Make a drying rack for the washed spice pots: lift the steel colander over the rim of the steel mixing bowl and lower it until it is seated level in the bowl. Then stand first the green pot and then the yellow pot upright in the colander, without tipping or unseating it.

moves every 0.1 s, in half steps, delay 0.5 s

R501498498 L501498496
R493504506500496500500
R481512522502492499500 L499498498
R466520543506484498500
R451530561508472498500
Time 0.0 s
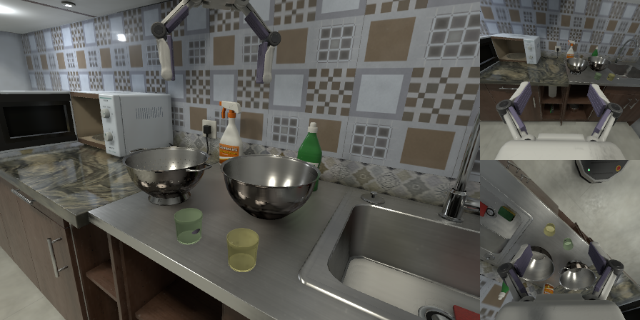C517 R490495323500600500402500480096e515416252 L304493309559507581581496441096e249442206

R441536570512462497500
R436538578514456498490
R438536575515452496500
R440536575515448494483
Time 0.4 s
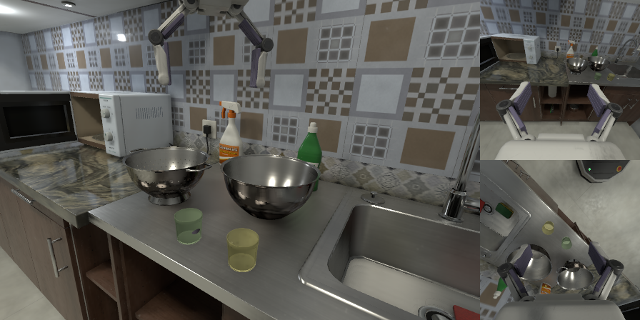C517 R487497326500600500403500476096e511414255 L304493309559507581581496441096e249442206

R443534572515448494500
R443534572517448493489
R444536574516450491500
R442536576516450489489
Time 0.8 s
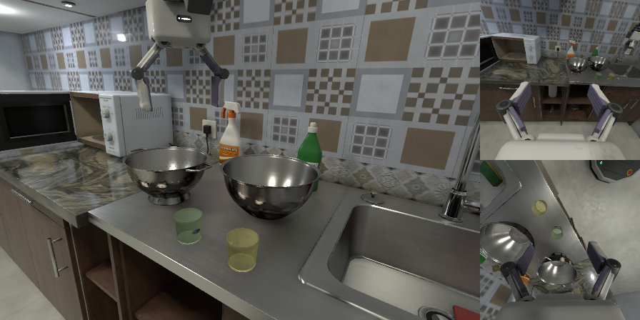C517 R475505342502600508414505450086e493410269 L304493309559507581581496441096e249441207

R442536576515450487500
R440540577515452487494
R446548575513458488500
R452558573511464489500
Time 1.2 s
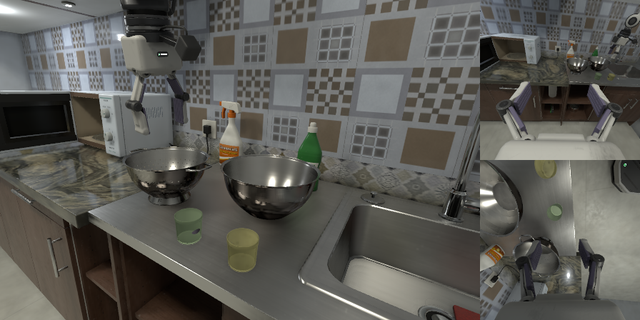C517 R462513358503598518439516422065e474413282 L304493309559507581581496441096e249442206

R465562562508474492500
R483558544505486496500
R496542524
R503520510
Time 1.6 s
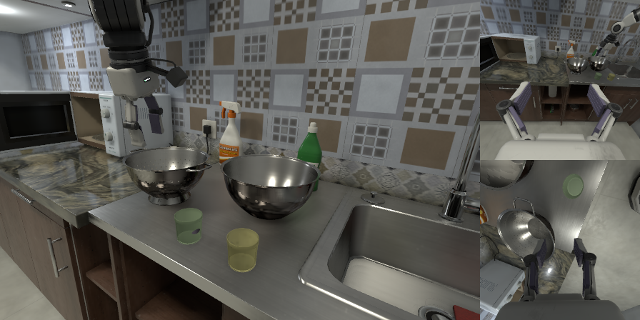C517 R447523377504596529475529408050e455426296 L304493309559507581581496441096e249442206

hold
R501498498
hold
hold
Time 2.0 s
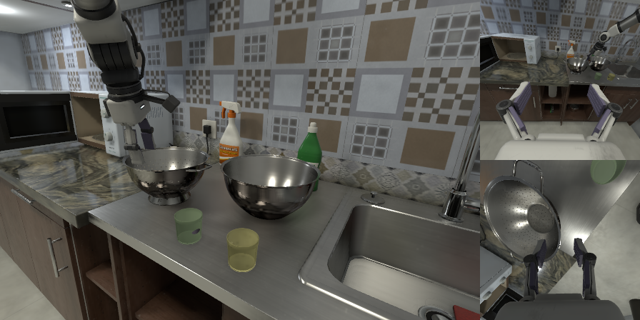C517 R442534387505595532488532406050e450437303 L304493309559507581581496441096e249442206

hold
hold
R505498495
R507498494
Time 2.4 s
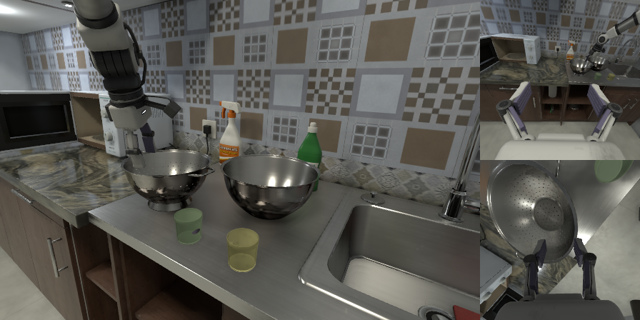C517 R442536387504594533488533407050e449440304 L304493309559507581581496441096e249442206

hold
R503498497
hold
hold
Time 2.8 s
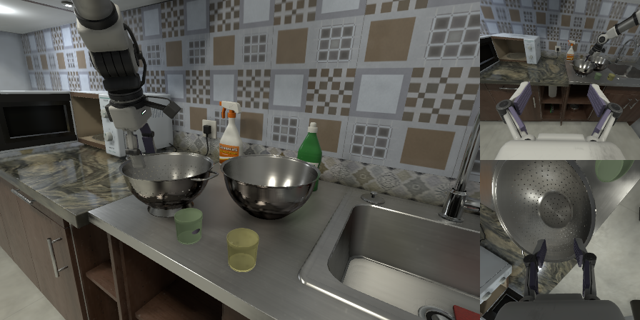C517 R442536388504594533488533407050e449440304 L304493309559507581581496441096e249442206

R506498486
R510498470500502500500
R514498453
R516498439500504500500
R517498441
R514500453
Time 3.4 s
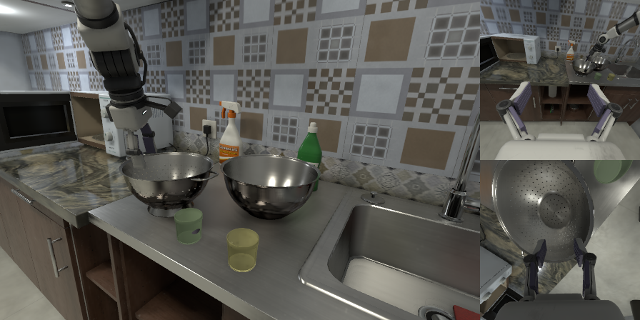C517 R442536387504594533488533407050e450439304 L304493309559507581581496441096e249442206

R511502472
R507502488
hold
R501498498
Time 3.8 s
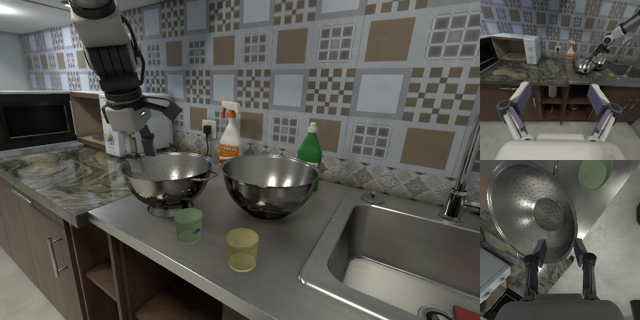C517 R445536378505594533486534407050e452433300 L304493309559507581581496441096e249442206

hold
hold
R503516503
R505536511500500500495
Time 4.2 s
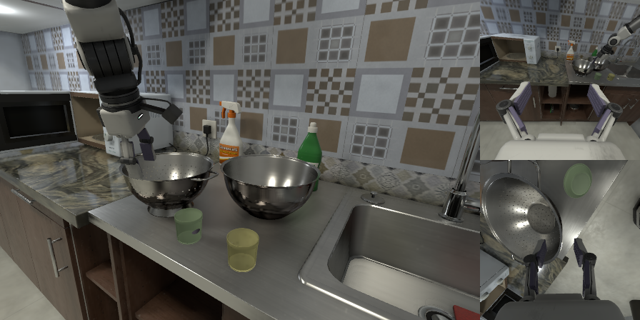C517 R446536372505594533486534407050e454429298 L304493309559507581581496441096e249442206

R505554517
R505560519501500502494
R504548515 L503498497
R505530509
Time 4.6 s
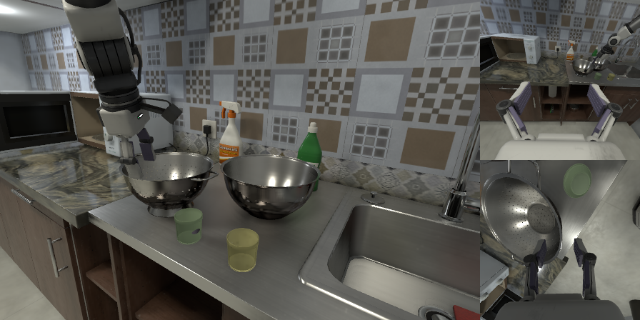C517 R446536372505594533486533407050e454429298 L304493309559507581581496441096e249442206

R502514501
hold
hold
R501498498500500500460
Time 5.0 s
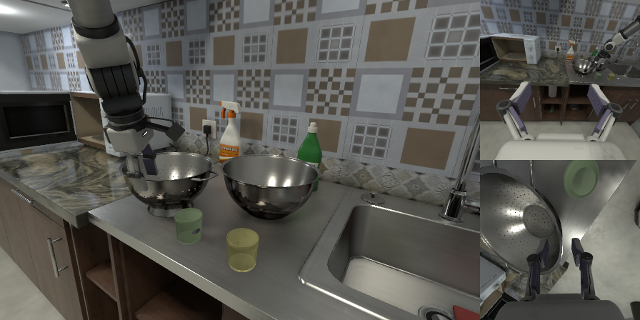C517 R447546375505594533486533407040e453438303 L304493309559507581581496441096e249442206

hold
hold
hold
hold
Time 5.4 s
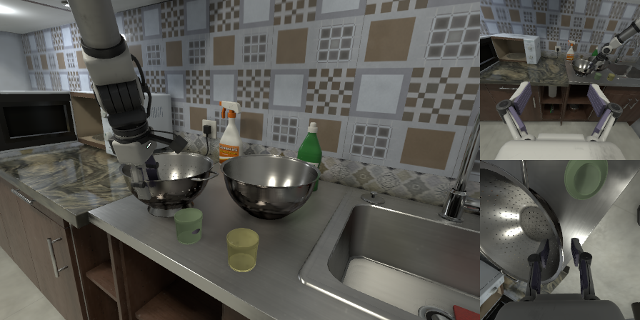C517 R447551377505594533485533407040e453441305 L304493309559507581581496441096e249442206

hold
hold
hold
hold
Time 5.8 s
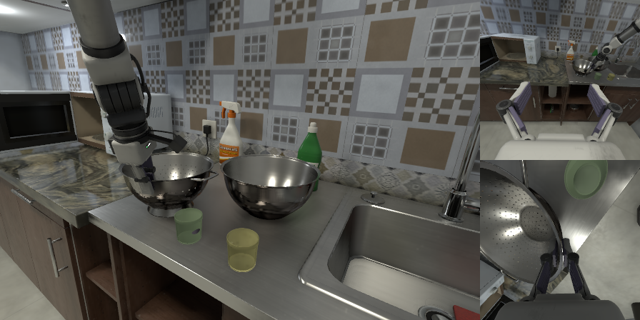C517 R447551377505594533485533407005e453441305 L304493309559507581581496441096e249442206

hold
hold
R501498498
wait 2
R501480498
R501460498
R502432499
R501410498
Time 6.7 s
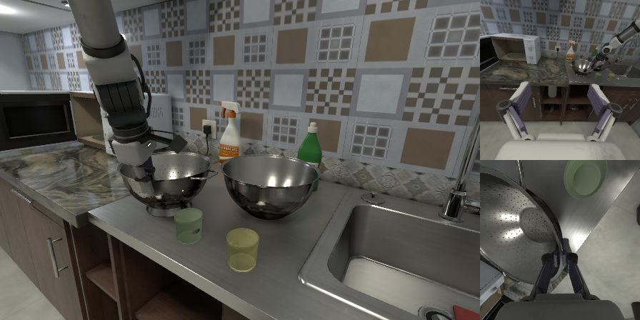C517 R447551377504594533485533407005e453441305 L304493309559507581581496441096e249442206

R501394498
R506392498504502499500
R518392499504504499500
R534398501504506499500
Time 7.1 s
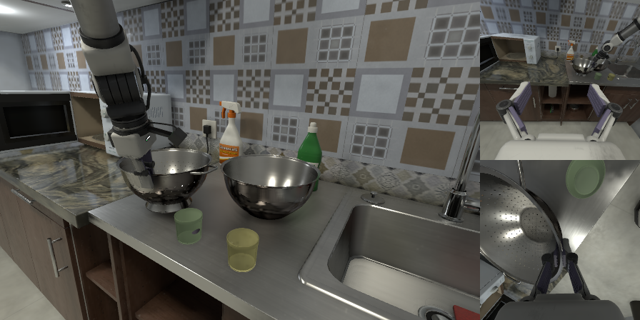C517 R447546377505595531486532406005e453439304 L304493309559507581581496441096e249442206

R560422500504508501500
R587446501504508501500
R606470500502508499500
R610488501502508499500
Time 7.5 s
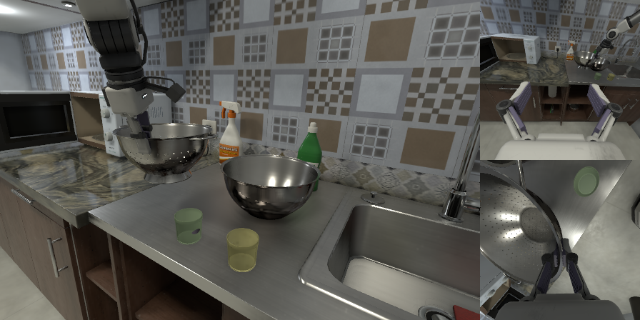C517 R447524376505595532485532407005e455427297 L304493309559507581581496441096e249442206

R608496499504508499500
R608496499504508499500
R610496499503508497500
R610498499503508497500
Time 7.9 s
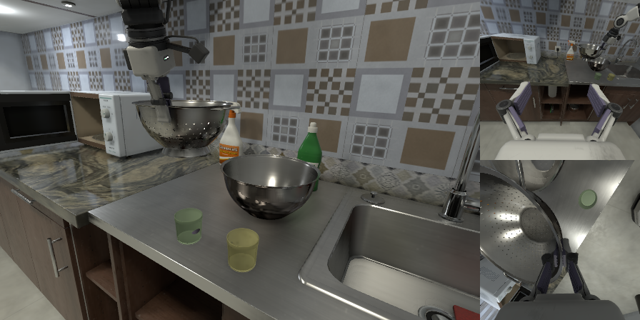C517 R464509377507595531479532408005e469420290 L304493309559507581581496441096e249442206

R605506498504506499500
R597516498504506499500
R572530499
R543536498
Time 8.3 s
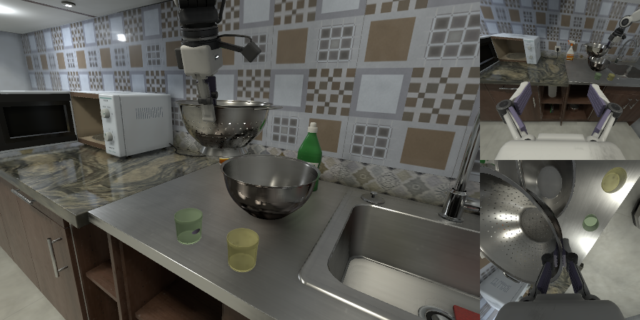C517 R484509377508595531474532409005e482423289 L304493309559507581581496441096e249442206

R520526499
R504506499
hold
hold
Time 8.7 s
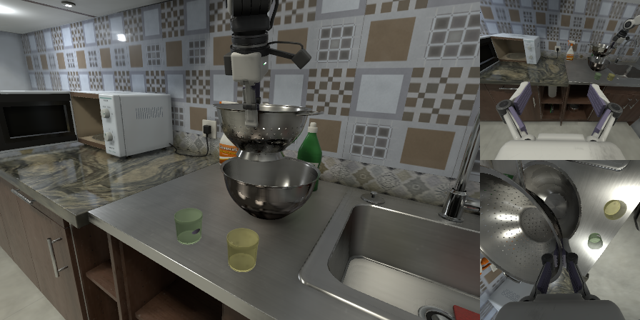C517 R507513378510595531469532410005e497431287 L304493309559507581581496441096e249442206

hold
R501496498504502499500
hold
R499496498504500499500
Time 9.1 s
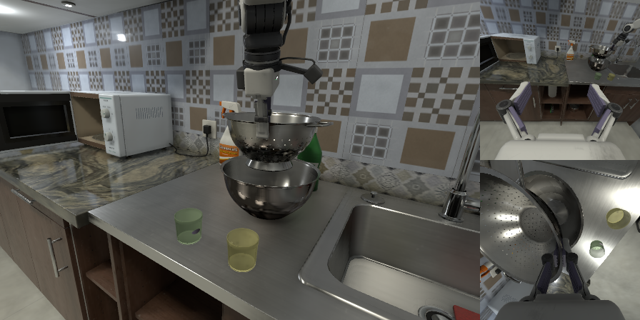C517 R510517378510595531470532410005e499433288 L304493309559507581581496441096e249442206

hold
R499498496
R501514496
R503532495
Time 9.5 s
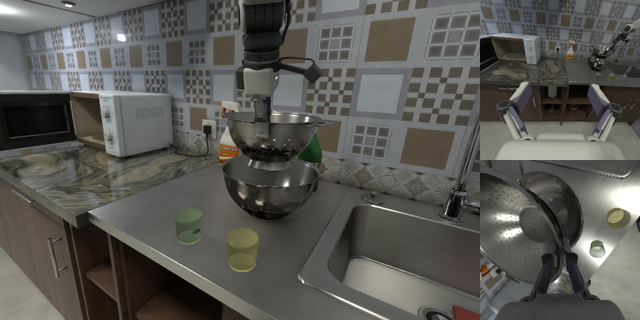C517 R510517378511594531469533411005e499433288 L304493309559507581581496441096e249442206

R503554497
R503568497
R503576497502500501500
R501574496
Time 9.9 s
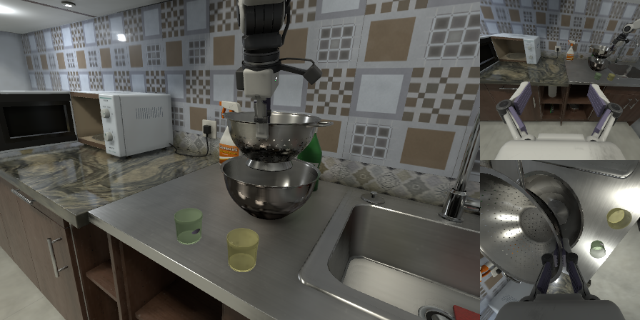C517 R510519378511594531469533411005e499434289 L304493309559507581581496441096e249442206

R501558496
R499540496
R497526497
R499518496
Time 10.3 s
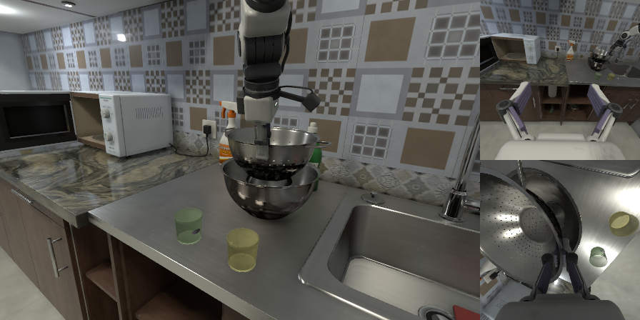C517 R510531378510594531469533411005e499439291 L304493309559507581581496441096e249442206

R499506498
hold
hold
hold
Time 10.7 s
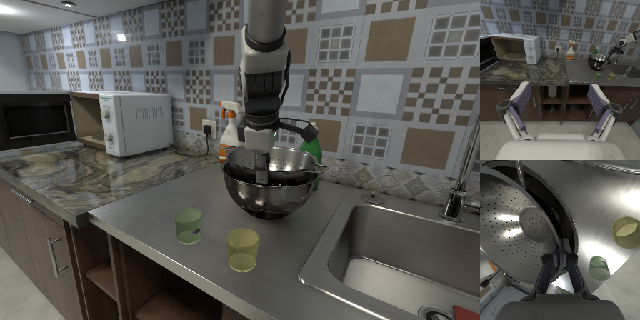C517 R511545378510594531469533411005e499447296 L304493309559507581581496441096e249442206

hold
hold
R497494497
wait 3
R502494499500500500510
R502490499500500500509
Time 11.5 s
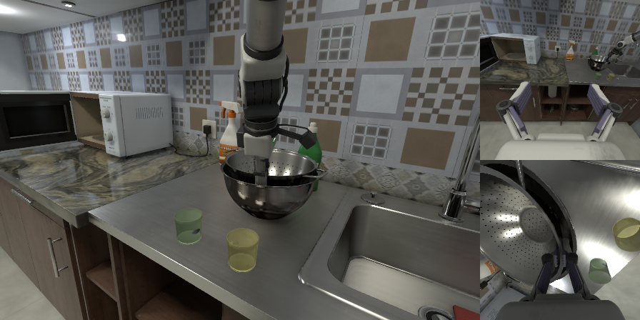C517 R510546378510594531469533411005e498448297 L304493309559507581581496441096e249442206

R499486498
R498482492
R497468488
R495456483
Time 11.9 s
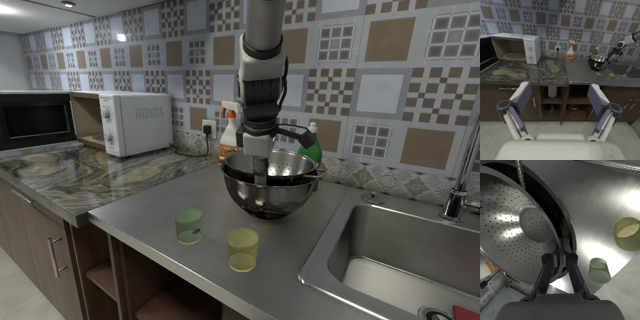C517 R510546378510595531469533411005e498447297 L304493309559507581581496441096e249442206

R494450479
R495452481
R497470488
hold
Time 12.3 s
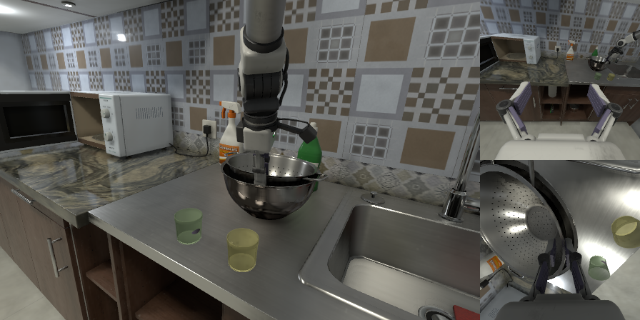C517 R510543377510595531469533411015e498446296 L304493309559507581581496441096e249442206

R501500498
hold
hold
hold
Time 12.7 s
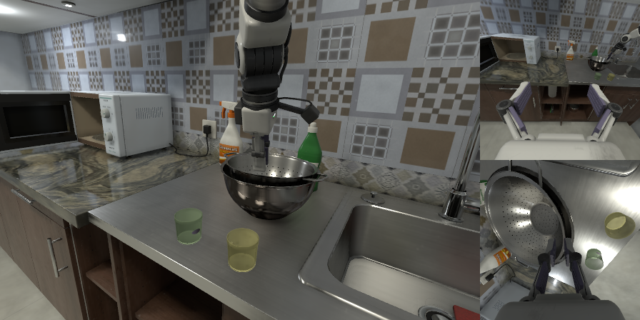C517 R509533374510594532469533411015e501439291 L304493309559507581581496441096e249442206

hold
R498498494
hold
hold
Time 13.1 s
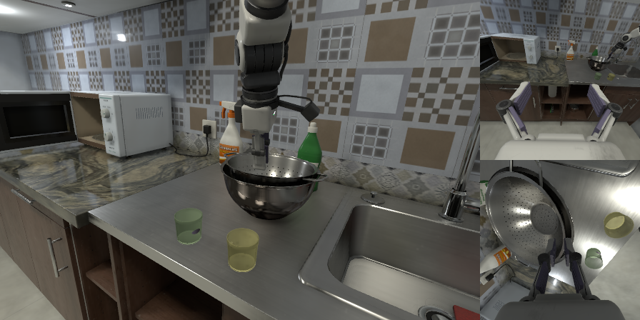C517 R509533374510595531469533411015e501438290 L304493309559507581581496441096e249442206

hold
R490498509
R477500521
R464502535
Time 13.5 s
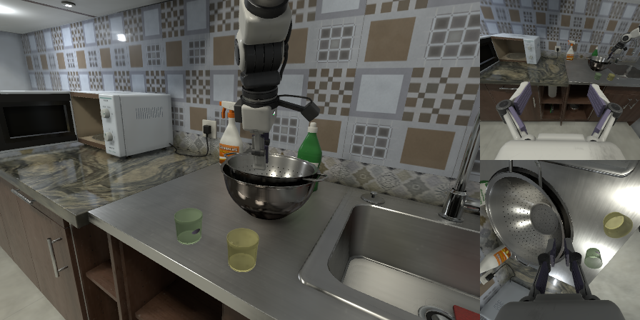C517 R509533374510594531469533411015e501438290 L304493309559507581581496441096e249442206

R457502541
R462506535
R473512524
R488514510
R498514499
